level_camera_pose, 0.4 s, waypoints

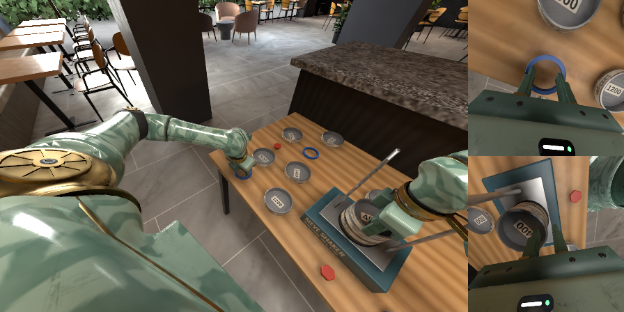R 339 401 127, 0 100 0, -82 0 -58, 24. L 39 535 398, 19 96 19, 73 -1 -68, 40. Base. Camera 576, 0 74 67, 100 0 0
R585600282500600500418500442024 L510634349519596519573499432040 B500500500

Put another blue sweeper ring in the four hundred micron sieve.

R587597265503600497432500426024 L523621333519596519573499432044 B500500501
